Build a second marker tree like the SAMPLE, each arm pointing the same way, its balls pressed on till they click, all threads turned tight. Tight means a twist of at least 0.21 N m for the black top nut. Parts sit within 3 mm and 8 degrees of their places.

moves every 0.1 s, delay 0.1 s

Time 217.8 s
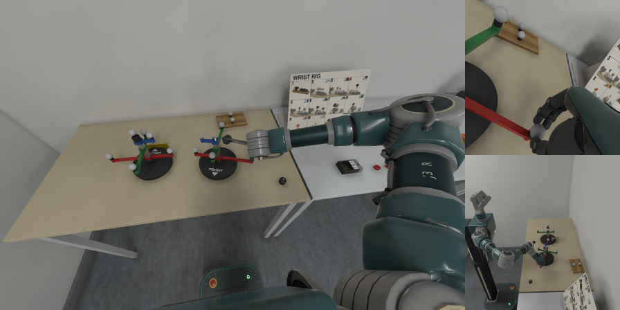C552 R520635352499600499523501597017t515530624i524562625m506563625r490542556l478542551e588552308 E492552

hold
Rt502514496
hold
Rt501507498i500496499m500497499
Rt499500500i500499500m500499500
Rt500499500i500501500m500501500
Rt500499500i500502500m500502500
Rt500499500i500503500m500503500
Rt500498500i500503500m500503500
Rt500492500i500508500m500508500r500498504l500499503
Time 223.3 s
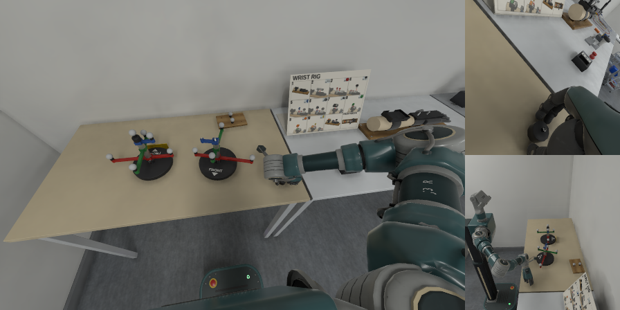C552 R554655334500600500590501544036t515521625i524572626m506573625r490540566l478540559e596564300 E492552

Rt500504500i500494500m500496500
Rt500505500i500494500m500496500
Rt500505500i500494500m500496500
Rt500500499i500499499m500496500
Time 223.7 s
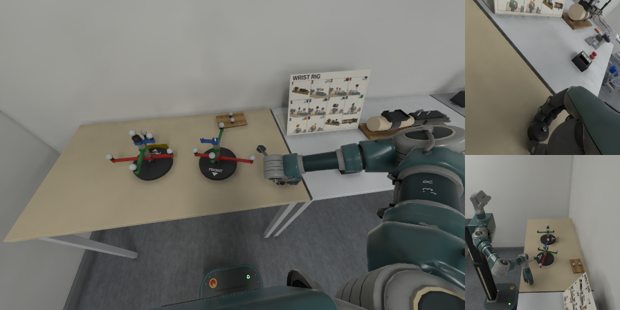C552 R554655334500600500590501544026t515526625i524565626m506568625r490540566l478540559e596564300 E492552

Rm500496500
Rm500496500
Rm500498500
Rt500507499i499497500m500499499
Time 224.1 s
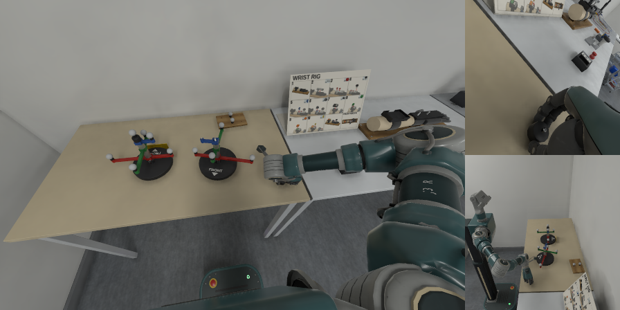C552 R554655334499600500590501544025t515524624i524565625m506564625r490540566l478540559e596564300 E492552

Rt501512498i499495499m500497498r500500497l501500498
Rt501514497i499494499m500496498
Rt501512497i499494498m500495498r500500497l501501497
Ri499493498r500500497
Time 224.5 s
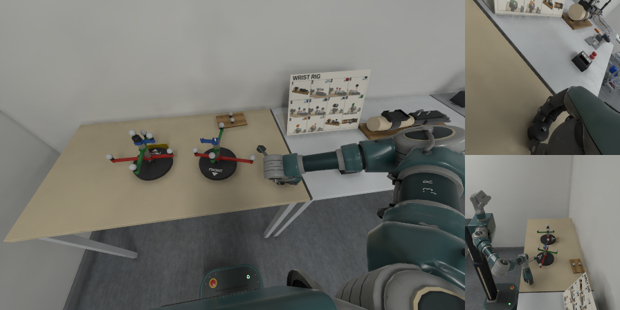C552 R554655334500600500590501544022t515527624i524565625m506564625r490540564l479540557e596564300 E492552

Rr500500497l500500498
Rr500500497l500500498
hold
Rr500501497l500501498
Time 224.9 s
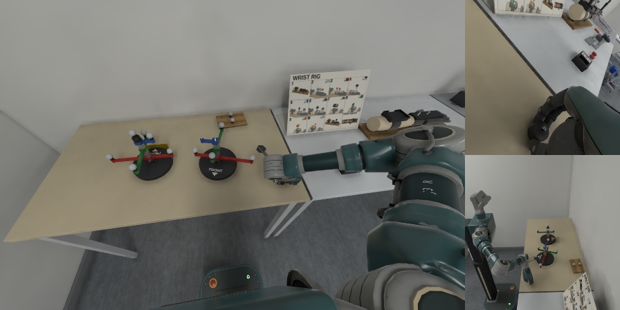C552 R554655334500600500590501544022t515527624i524564625m506564625r490540560l479540554e596564300 E492552

R499498499
R496488500500497500500
R491477501500493500500t500511497r499501498l500501498
R481467503501483500500e502481500
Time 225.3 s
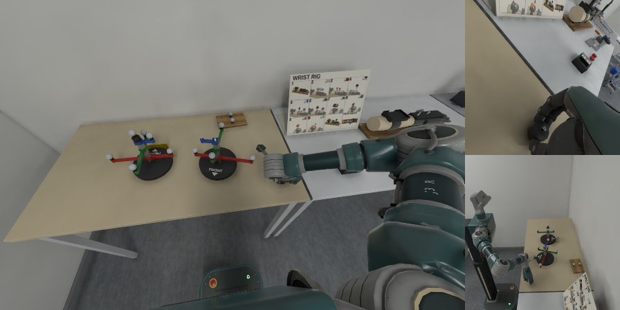C552 R553652334499600500589501546022t515527624i524564625m506564625r490541558l478541553e597563299 E492552

R471464505500474499500
R462462506500467499500t500511498r500502499
R458462505500464500500
R458463503500463500500
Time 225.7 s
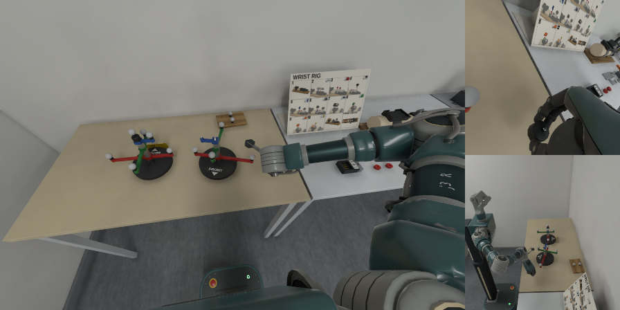C552 R541637337500600500566500575022t515527624i524564625m506564625r490543556l478542551e597554300 E492552

R458465501500463500500t501512497
R457466499501463500500t501513497i499493498m500494498
R456466498501463500500t501514496i499492498
R456466496500463500500t502515496i499491498m500493498e498479499
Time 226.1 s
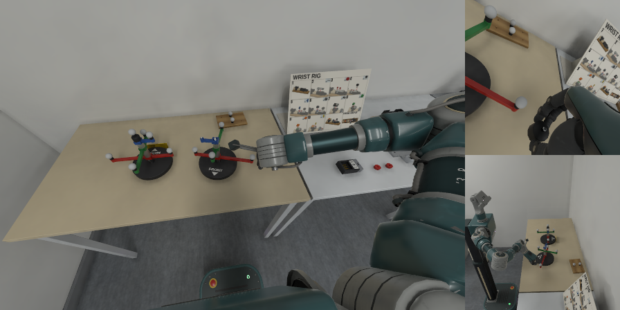C552 R524623337500600500520500598022t515527624i524564625m506564625r490543556l478542551e596547301 E492552

R456466494500463500500t502516495i499491497e498478499
R457467492500463500500e497478499
R457467490500463500500
R457469489499463500500
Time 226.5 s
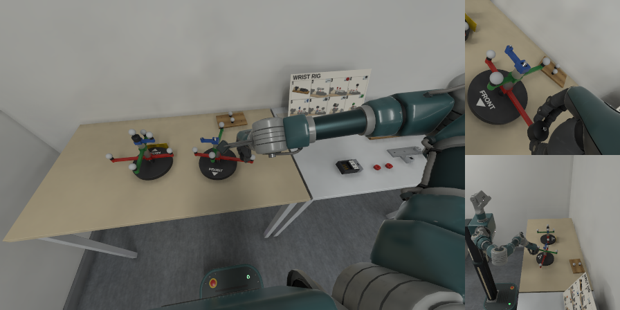C552 R507610335500600501469500595021t515527624i524564625m506563625r490543556l478542551e594538301 E492552

R457472488499463501500
R461478487500466501500
R466486487500471501500
R475498489500479500500e488496508
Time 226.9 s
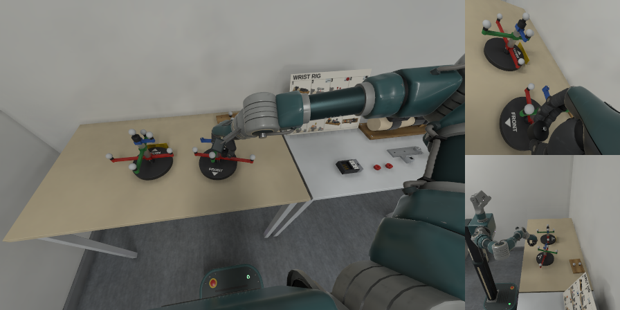C552 R491600331500600501427500569021t515527624i524564625m506563625r490543556l478542551e589531303 E492552

R484507493499487500500e491500507
R493508496499494500500e497501503
Rt501510498i498494498m500495498
R499500498
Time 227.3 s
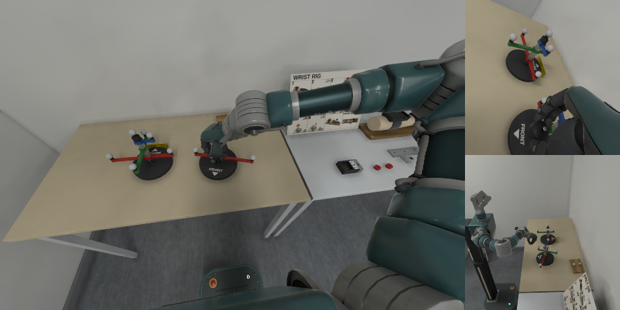C552 R486601329500600500417500556021t515527624i524564625m506563625r490543556l478542551e585530306 E492552

hold
Rt502511497
hold
B501500500
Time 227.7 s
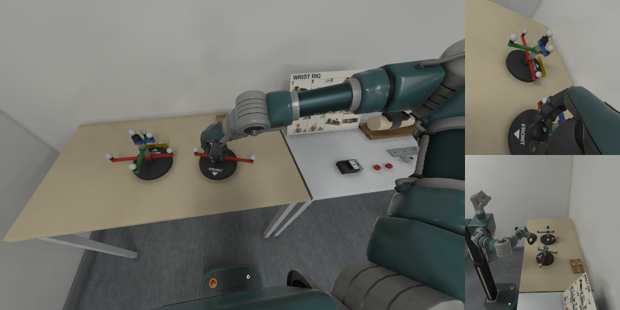C552 R486601329500600500417500556022t515527624i523564625m506563625r490543556l478542551e585530306 E492552

B507500500
B517500500
B530499500
B540499500
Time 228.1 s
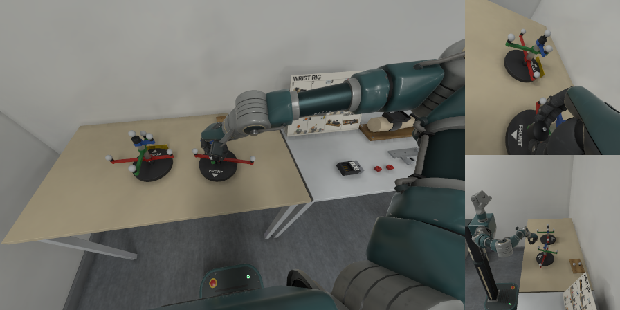C552 R486601330500600500417500556022t516527624i523564625m506563625r490543556l478542551e584530306 E492552

B546499500
B546499500
Rt500511498m500496499 B542499500
B534500500
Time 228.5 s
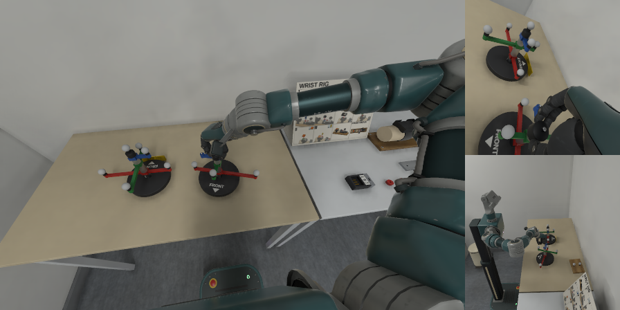C552 R486602329500600499417500556022t516527624i523564625m506563625r490543556l478542551e585530303 E492552

B523500500
hold
hold
hold
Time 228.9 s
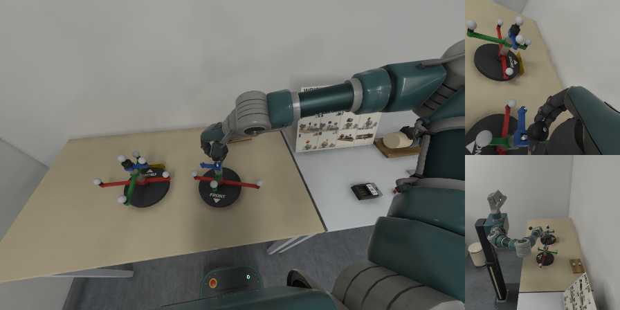C552 R486601328500600500417500556022t515527624i523564625m506563625r490543556l478542551e585530304 E492552

hold
R498501502500500500500
hold
hold
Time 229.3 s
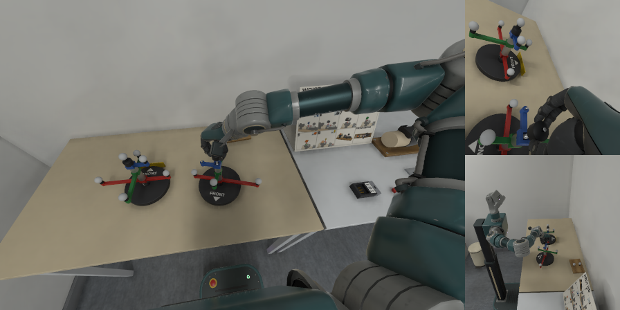C552 R486601329500600500417500556022t515527624i523564625m506563625r490543556l478542551e585530306 E492552

hold
hold
R499503499
R499507500501500500500
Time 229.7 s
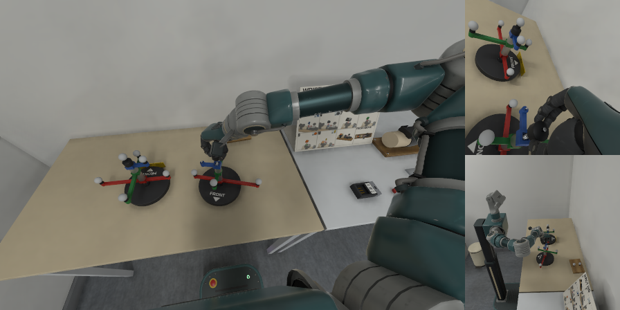C552 R486601329500600500417500556022t515527624i523564625m506563625r490543556l478542551e585530306 E492552

R499511500502500500500
R498512499502500500500
R499512499502500500500
R499510499
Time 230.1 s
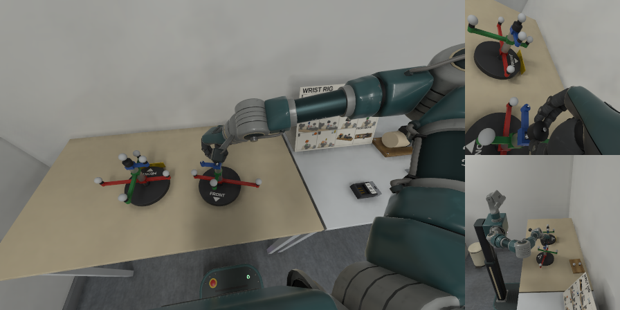C552 R486605329500600502417499556022t515527624i523564625m506563625r490543556l478542551e584533307 E492552

R499508499
R499505498
R499502499
hold
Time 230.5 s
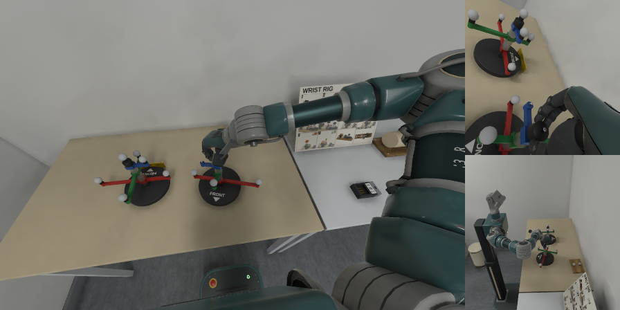C552 R486608329500600503417498556022t515527624i523564625m506563625r490543556l478542551e584535308 E492552

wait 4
R499500498
hold
hold
hold
R499501498
R499502498
R499504498t500511497i500494499m499495498
R499504499
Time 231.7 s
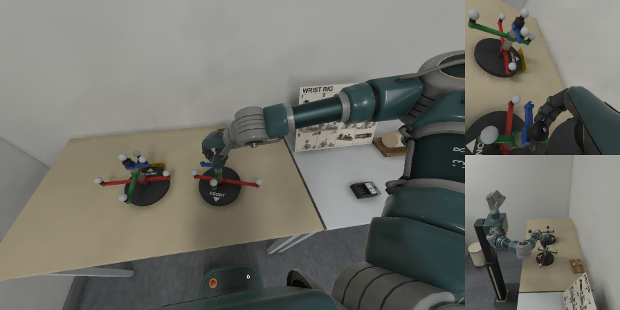C552 R486609329500600503417498556022t515527624i523564625m506563625r490543556l478542551e584535308 E492552

R499505499
R499499499t500514496i499493498m500495498
hold
hold
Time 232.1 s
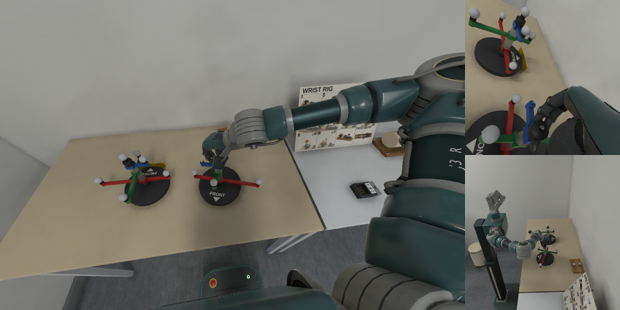C552 R486610329500600503417498556021t514527624i524564625m505563625r490543556l478542551e584536308 E492552

Rt502513497
hold
hold
R499494499
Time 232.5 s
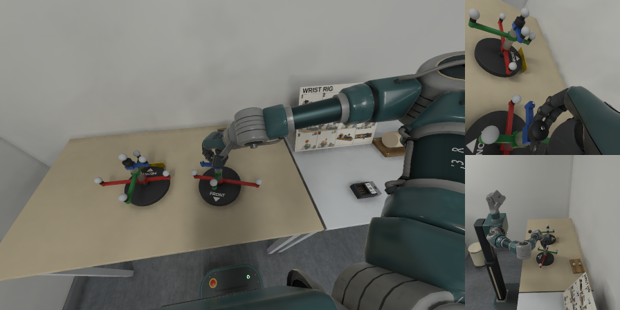C552 R486609329500600503417498556021t514528624i524564625m506563625r490543556l478542551e584536308 E492552

R499488499
R499484499
R499485499
R499487499
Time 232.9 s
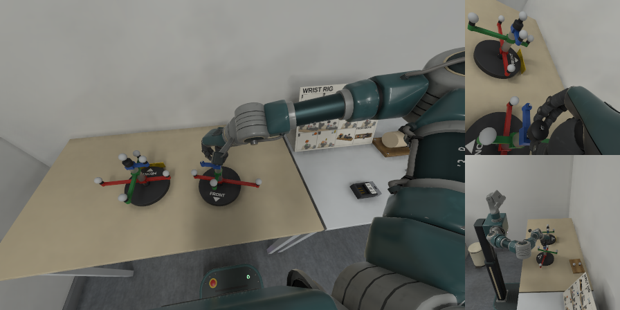C552 R486606329500600503417498556021t514528624i524564625m506563625r490543556l478542551e584534307 E492552

R499491499
R499495499
hold
hold
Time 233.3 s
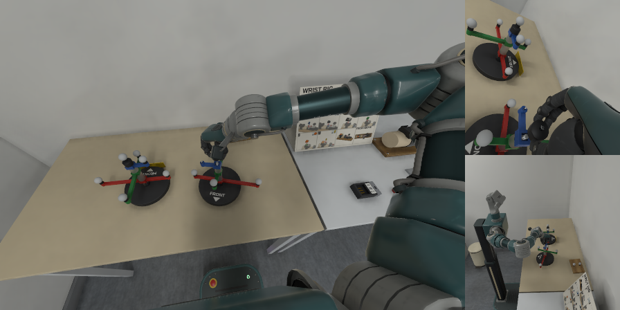C552 R486602329500600503417498556021t514528624i524564625m506563625r490543556l478542551e585532306 E492552

R500502499498500501500
R500504499496500502500
R501507500492500504500
R501508501489500506500t503513497i498492498
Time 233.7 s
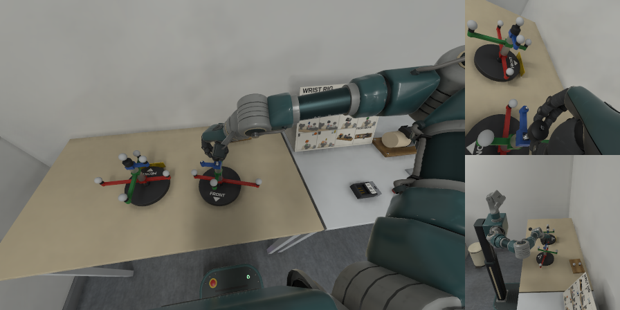C552 R486603329498600499417499556021t514528624i524564625m506563625r490543556l478542551e585532306 E492552

R501509501491500506500t503510498i499493498m500497499
R500509500495500504500
R499507499
R499506498
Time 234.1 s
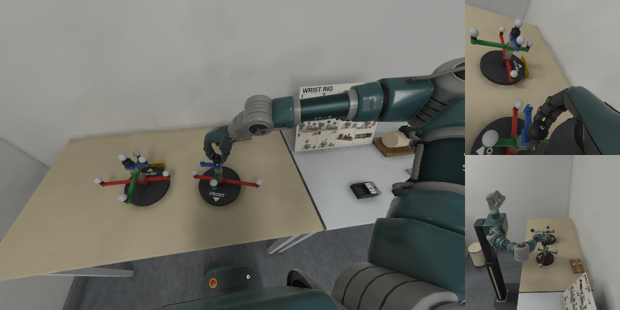C552 R486607330491599488417499556021t516527624i525564625m506563625r490543556l478542551e588536305 E492552

R499505498500500500500
hold
R499501499
hold
